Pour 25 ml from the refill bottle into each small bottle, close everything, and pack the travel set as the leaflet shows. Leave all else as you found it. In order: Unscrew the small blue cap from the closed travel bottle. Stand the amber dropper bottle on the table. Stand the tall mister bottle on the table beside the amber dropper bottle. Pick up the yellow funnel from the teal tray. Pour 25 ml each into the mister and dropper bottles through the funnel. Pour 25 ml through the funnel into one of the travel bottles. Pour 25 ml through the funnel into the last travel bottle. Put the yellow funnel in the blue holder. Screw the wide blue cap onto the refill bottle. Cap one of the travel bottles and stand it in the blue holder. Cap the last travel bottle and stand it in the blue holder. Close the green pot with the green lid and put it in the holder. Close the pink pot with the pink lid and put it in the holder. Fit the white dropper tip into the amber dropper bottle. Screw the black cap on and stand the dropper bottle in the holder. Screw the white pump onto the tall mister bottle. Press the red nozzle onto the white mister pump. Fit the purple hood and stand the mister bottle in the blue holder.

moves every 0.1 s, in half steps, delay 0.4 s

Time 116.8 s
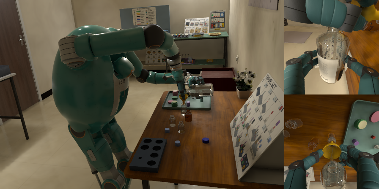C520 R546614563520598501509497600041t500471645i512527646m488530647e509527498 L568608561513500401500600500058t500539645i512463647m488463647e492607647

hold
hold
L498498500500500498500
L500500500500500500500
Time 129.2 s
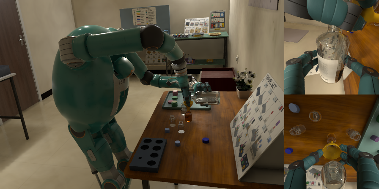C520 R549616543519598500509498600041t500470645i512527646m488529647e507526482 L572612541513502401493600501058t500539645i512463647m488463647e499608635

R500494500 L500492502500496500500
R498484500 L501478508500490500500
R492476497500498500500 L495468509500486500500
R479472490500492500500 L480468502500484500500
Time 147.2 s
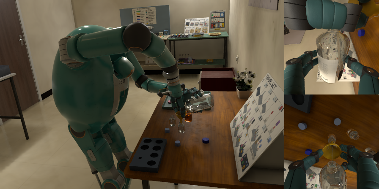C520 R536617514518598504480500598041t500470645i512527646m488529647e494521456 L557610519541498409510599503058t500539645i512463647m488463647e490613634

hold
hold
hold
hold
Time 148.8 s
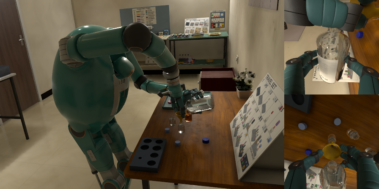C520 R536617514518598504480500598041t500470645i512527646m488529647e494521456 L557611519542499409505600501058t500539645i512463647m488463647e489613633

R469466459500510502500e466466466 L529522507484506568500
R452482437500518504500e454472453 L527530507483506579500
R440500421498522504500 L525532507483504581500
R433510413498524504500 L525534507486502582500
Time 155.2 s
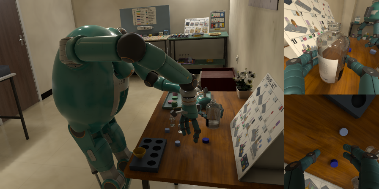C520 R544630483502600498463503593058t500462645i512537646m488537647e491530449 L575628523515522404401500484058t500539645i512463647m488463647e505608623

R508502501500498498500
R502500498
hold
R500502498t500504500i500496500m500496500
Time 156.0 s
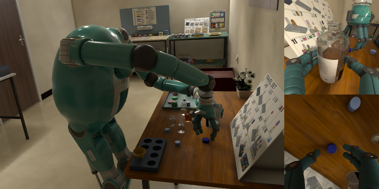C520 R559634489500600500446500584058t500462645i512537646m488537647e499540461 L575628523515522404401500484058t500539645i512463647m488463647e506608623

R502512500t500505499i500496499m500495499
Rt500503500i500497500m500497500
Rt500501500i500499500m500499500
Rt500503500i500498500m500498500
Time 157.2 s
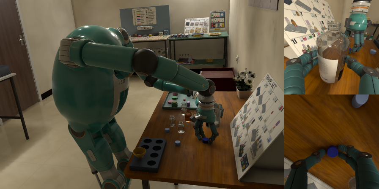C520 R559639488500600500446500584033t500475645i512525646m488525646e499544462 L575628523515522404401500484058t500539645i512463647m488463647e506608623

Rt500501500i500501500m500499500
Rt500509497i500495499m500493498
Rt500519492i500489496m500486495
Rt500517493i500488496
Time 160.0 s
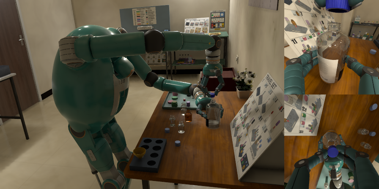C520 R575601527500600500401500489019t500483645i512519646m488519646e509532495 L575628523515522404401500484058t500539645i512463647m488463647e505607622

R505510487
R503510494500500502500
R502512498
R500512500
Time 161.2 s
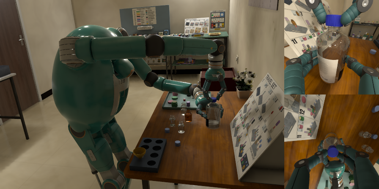C520 R577606524498600500401498489019t500483645i512519646m488519646e509536497 L575628524515522404401500484058t500539645i512463647m488463647e505607622

R500508498500546500500t500520491i500484494m500482493
R500508498500586500500t500522489i500482493m500480492
R500506498500604500500t500524489e501492488
R500506498500608500500i500482493
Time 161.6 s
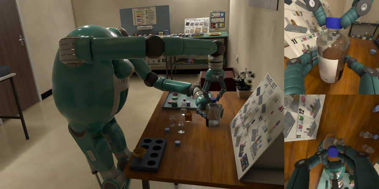C520 R577607524498600500401498489019t500483645i512519646m488519646e509537497 L575628524515522404401500484058t500539645i512463647m488463647e505607622

R500506498500610500500
R498506498500610500500e499490488
R498506498500612500500
R498506500500610500500
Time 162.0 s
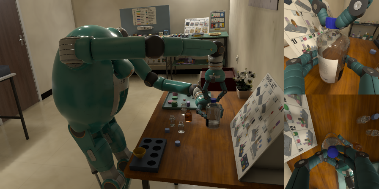C520 R576607523498600502409498541018t500483645i512518645m488519646e509536496 L575628524515522404401500484058t500539645i512463647m488463647e505607622

R498506500500610500500e499488494
R498506500500610500500
R500506502500610500500
R500506502498610500500e499490506
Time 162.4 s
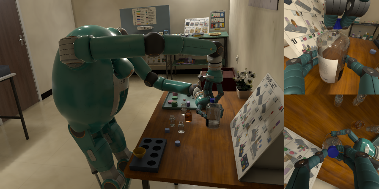C520 R576607523500600502468498595018t500483645i512518645m488519646e509534493 L575628524515522404401500484058t500539645i512463647m488463647e505607622

R500506502498610500500
R500506502500612500500
R500506502500612500500e501492510
R500506502500610500500
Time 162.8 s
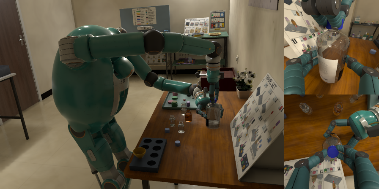C520 R576607523502600502548498588018t500483645i512518645m488519646e508532492 L575628524515522404401500484058t500539645i512463647m488463647e505607622

R502506502500610498500
R502506502500610500500e500500518
R502506502500610500500
R504506502498610500500
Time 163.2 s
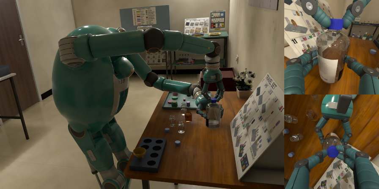C520 R575607524502600500597498524018t500483645i512518645m488519646e509529493 L575628524515522404401500484058t500539645i512463647m488463647e506608622

R504506500498610500500
R504506500500610500500e500504518
R504506498500610500500
R504506498500610500500
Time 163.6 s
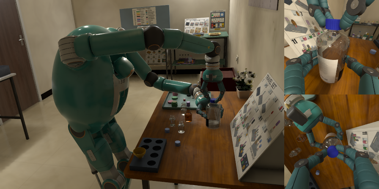C520 R575607524502600498584498446018t500483645i512518645m488519646e509528497 L575628524515522404401500484058t500539645i512463647m488463647e506607622

R504506498500610500500
R504506498498602500500
R502506498498564500500
R500506498500524500500
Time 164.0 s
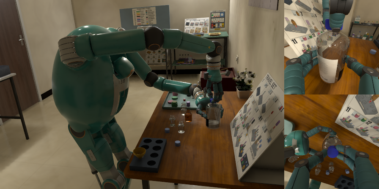C520 R576608525500600498517498402018t500483645i512518645m488519646e509529500 L575628524515522404401500484058t500539645i512463647m488463647e505607622

hold
hold
R500502500500502500500t500518492i500486495m500485494
R500500498t500506498i500495499m500495499
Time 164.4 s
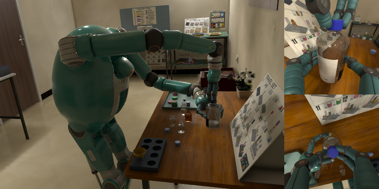C520 R576608524498600498452498412018t500483645i512518645m488519646e509531502 L575628524515522404401500484058t500539645i512463647m488463647e506607622

Rt500499500i500501500m500501500
Rt500498500i500502500m500502500
R502502500498498500500t500497500i500503500m500503500
R500502500498492500500t500497500i500504500m500504500
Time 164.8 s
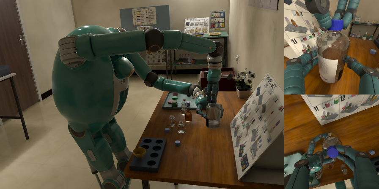C520 R576608524498600499449498414018t500483645i512518645m488519646e509531501 L575628524515522404401500484058t500539645i512463647m488463647e505607622

R498500500500456500500t500493500i500507501m500506500
R498500500502416500500i500505501m500504500
R498502500500398502500i500502501
R498500500500394502500e499496492
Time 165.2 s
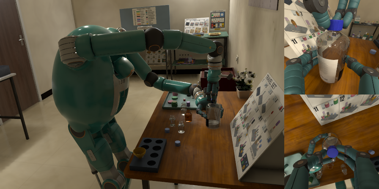C520 R576607524498600498450498414024t500480645i512520645m488521646e509531502 L575628523515522404401500484058t500539645i512463647m488463647e505607622

R496500500500394500500
R498500498500394500500
R498500498500394500500i500501500e498498486
R498502498500396502500
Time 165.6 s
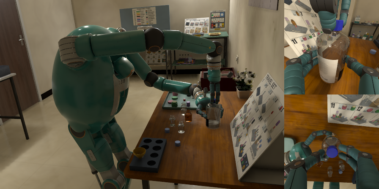C520 R576607524499600497500497400035t500473645i512526646m488526646e509531499 L575628523515522404401500484058t500539645i512463647m488463647e505607622

R500500496500394502500
R498504496502402502500e500502484
R500502498502440500500
R500500500500478500500
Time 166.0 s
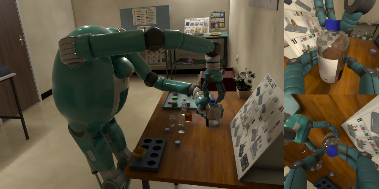C520 R575607524501600497572497430036t500473645i512525647m488526646e509529496 L575628523515522404401500484058t500539645i512463647m488463647e505607622

hold
hold
R502500500500502500500t500503500i500496500m500496500
R500502500500504500500t500504500i500495500
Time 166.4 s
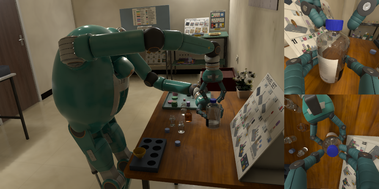C520 R575607523502600499599498489036t500473645i512526647m488526646e508529493 L575628524515522404401500484058t500539645i512463647m488463647e505607622

R500502500500502500500i500495500m500496500
R500500498500498500500t500504500i500495500m500496500
Rt500504500i500495500m500496500
R500500500500506500500t500504501i500499500m500496501
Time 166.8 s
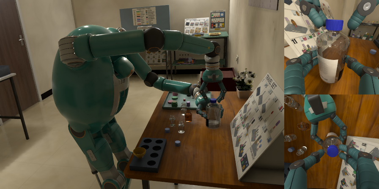C520 R575607524502600499599498490035t500473645i512526647m488525646e508529494 L575628524515522404401500484058t500539645i512463647m488463647e505607622

R500502502500534500500t500504500m500496500
R500502502500566500500t500504500m500499500
R502502502500580500500t500505498i500494498m500495498
R502502502500582500500t500514494i500486495m500488495e502496516
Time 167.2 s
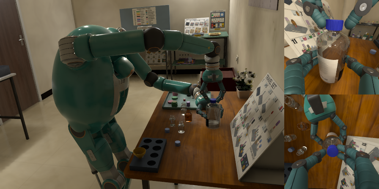C520 R575607523502600499599498490025t500478645i512521647m488521646e508529493 L575628524515522404401500484058t500539645i512463647m488463647e505607622

R502500502500582500500t500523489i500479492m500481492
R502500502500582500500t500525488i500479492m500480492
R504500502500582500500
R502500500498578500500
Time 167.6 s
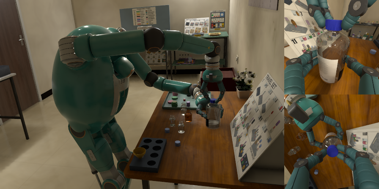C520 R575607524502600498587498451022t500481646i512521647m488519647e509530495 L575628524515522404401500484058t500539645i512463647m488463647e505607622

R502498500500548500500t500524488
R500498500500518500500
hold
hold
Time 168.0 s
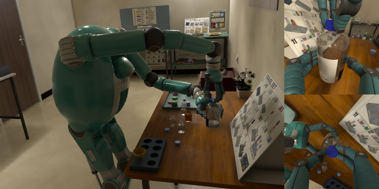C520 R576608524500600498543498410018t500482645i512518646m488518646e509530498 L575628523515522404401500485058t500539645i512463647m488463647e506607622

hold
hold
hold
hold
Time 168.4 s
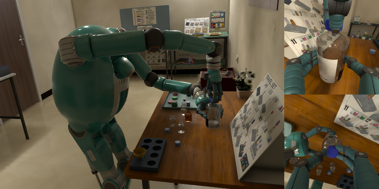C520 R576608524499600497523498403018t500482645i512518646m488518646e509530498 L575628523514522404401500485058t500539645i512463647m488463647e506607622

hold
R500496500500504500500t500513495i500490497m500490497 Lt500485497i500512498m500512498
Rt500500499i500499500m500499500 L502502500500498498500t500499500i500501500m500501500
Rt500498500i500501500m500501500 Lt500501500i500498500m500499500
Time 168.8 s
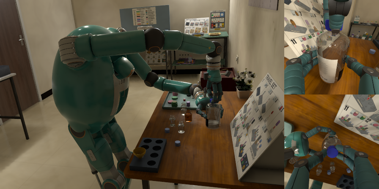C520 R576608524500600497523498403018t500482645i512518646m488518646e509530498 L575628523514522404401500485058t500539645i512463647m488463647e506607622

R500498500500500500500t500498500i500502500m500502500 L502502500500498502500t500502500i500497500m500497500
Rt500497500i500504500m500503500 Lt500503500i500496500m500496500
Rt500494500i500507500m500506500 L500500502500498500500t500507500i500492500m500492500
Rt500493500i500507499m500506499 L499496508t500511500i500490500m500490500
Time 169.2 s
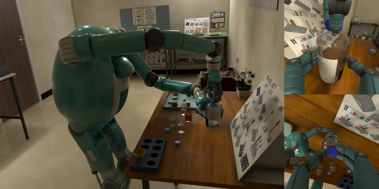C520 R576608524500600497522497402020t500481645i512518647m488519646e509530498 L575628523514522403401500485060t500540645i512463647m488462647e506607622

R500500500i500505500m500505500 L496494519t500508500
R498488500500496500500 L494492535
R494476501500490500500e497474494 L492490547
R484466498500470500500e496458480 L484482548500502500500
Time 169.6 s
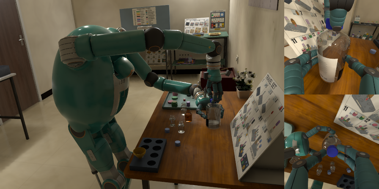C520 R576607524500600497522497403028t500477645i512522647m488522647e509530498 L575629524515522404401500485068t500544645i512458647m488458647e505607622

R471468497502446502500e493454463 L469478544500508500500
R461480495502424504500e490458453 L450474536500514502500
R453494494500408504500e488466449 L433470526500520502500
R451504494502402502500e488476447 L420476520498524500500
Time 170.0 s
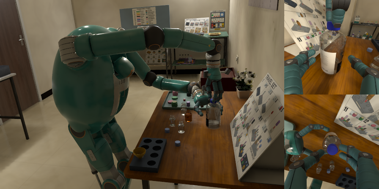C520 R575604524500600497525497403038t500472645i512527647m488527647e508527498 L574627531515522404401500484084t500551645i512451647m488451647e503608629

R449514494502400502500e488488449 L410488519498528500500
R449524494500400502500e489498455 L408492519496530500500
R449530494500400502500e489506459 L410494519494528501500
R449536494500400504500e491512461 L411498517492526501500
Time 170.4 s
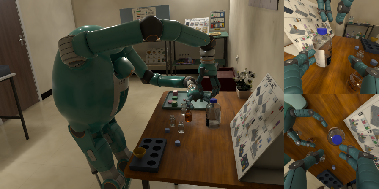C520 R567600523500600498572499430038t500472645i512527647m488527647e506518488 L563621539506523403400499493084t500551645i512450647m488450647e499607639

R449536494502400504500e492514463 L417500514492524501500
R449538492502400504500e492516465 L437502512492520503500
R451534492500400502500e490514469 L461500509494512501500
R449536494500400502500e490516471 L480502504498506500500
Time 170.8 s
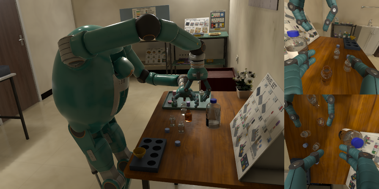C520 R556605522501600498600499499038t500472645i512527647m488527647e504516478 L543619543486521403401500514084t500551645i512450647m488450647e492607646

R449536494502400502500e491516473
R449536494500400502500e491516475
R449538494500400500500e493518477
R449538494502400500500e494518481
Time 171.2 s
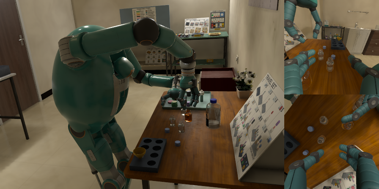C520 R545613520500600499573501569038t500472645i512527647m488527647e502519470 L528619546473515405404500527084t500551645i512450647m488450647e487608649

R449540492500400502500e494518483
R453540494500404500500e497520488
R455546495500412502500e499522492
R467534496500434502500e500516496
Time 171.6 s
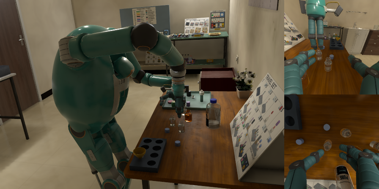C520 R534621519500600499505501600038t500472645i512527647m488527647e500523465 L527619546472515405404500529084t500551645i512450647m488450647e487608649

R477522497500456500500e500510498
R488512499500478500500e500504498
hold
hold
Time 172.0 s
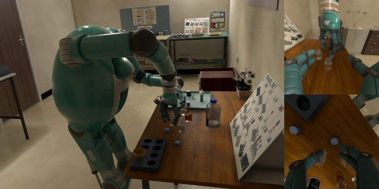C520 R523630518500600500438500578038t500472645i512527647m488527647e499527462 L527619546472515405404500528084t500551645i512450647m488450647e487608649

hold
R500500500500500500500
hold
R500508500i500499500m500499500
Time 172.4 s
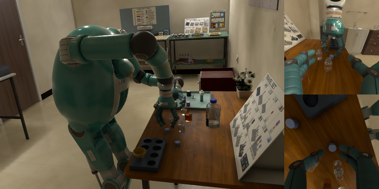C520 R520633517500600500423500563038t500472645i512527647m488527647e499529461 L527619546472515405404500528084t500551645i512450647m488450647e487608649

R500522500t500507499i500494499m500494499
R500530500t500502500i500497500m500497500
R500528498t500506499i500495499m500495499
R500520498t500514496i500489497m500488497
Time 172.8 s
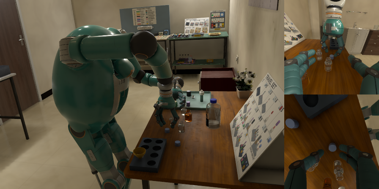C520 R520633517500600500423500563038t500472645i512527647m488527647e499529461 L527619546472515405404500528084t500551645i512450647m488450647e487608649

Rt500502500i500498500m500498500
Rt500497502i500502501m500502501
Rt500492503i500506502m500506502
Ri500504501
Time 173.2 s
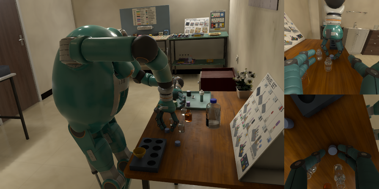C520 R520638517500600500423500563031t500475645i512523646m488523646e500533462 L527619546472515405404500528084t500551645i512450647m488450647e487608649

Rt500505500i500496500m500496500
R500500500500502500500t500506500i500495500
hold
Rt500505500i500495500m500495500
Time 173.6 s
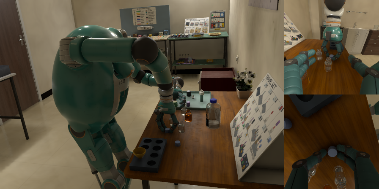C520 R520639517500600500423500563027t500477645i512522646m488521646e500534462 L527619546472515405404500528084t500551645i512450647m488450647e487608649

R500500500500498500500t500505500i500495500m500495500
Rt500501500i500495500
Rt500506498i500496499m500496499
Rt500516492i500489495m500489495
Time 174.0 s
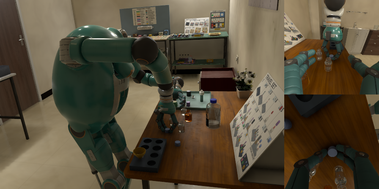C520 R520639517500600500423500564020t500481646i512519647m488518646e500534462 L527619546472515405404500528084t500551645i512450647m488450647e487608649

Rt500526487i500483492m500483492
Rt500526486i500481491m500481491
Rt500525487m500480491
R500502500
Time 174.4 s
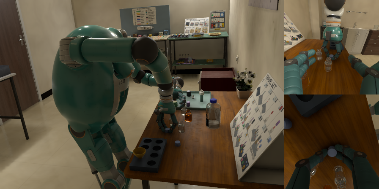C520 R520639517500600500423500563017t500482646i512516647m488516647e500534462 L527619546472515405404500528084t500551645i512450647m488450647e487608649

Ri500481492
hold
hold
R500486504500494500500 L503494510
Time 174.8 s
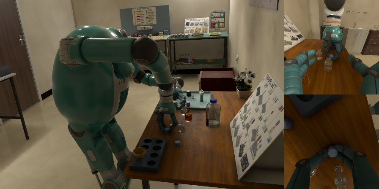C520 R520639517500600500423500564013t500485645i512515646m488516646e500534462 L527619546472515405404500528084t500551645i512450647m488450647e487608649

R501470508500484500500 L509484523
R506454517500464500500 L515474544
R509444527500440500500 L519470560
R510446535500420500500e507460523 L522474570
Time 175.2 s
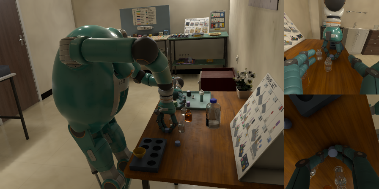C520 R520640517500600500423500563013t500485645i512515646m488516646e500534462 L527619546472515405404500528084t500551645i512450647m488450647e487608649

R511456539500408500500e510470529 L520482570
R513468543500402502500e512482531 L517490554
R513476543500402502500e512494531 L512496535
R513488541500406500500e512502529 L506498517
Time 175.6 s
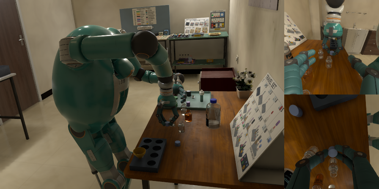C520 R521630521500600500408500540013t500485645i512515646m488516646e500528464 L530614555472516405404500528084t500551645i512450647m488450647e487605655

R512498537502412500500e512508529
R507504527500434500500 L500502500
R504504518500458498500
R503504510502478498500
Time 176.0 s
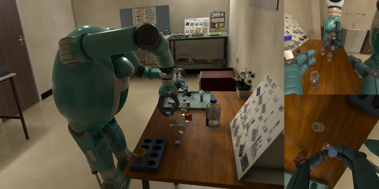C520 R523623530500600500405499470013t500485645i512515646m488516646e503523470 L534611567472515405404500528084t500551645i512450647m488450647e486602660

hold
R500500500
hold
R502500498
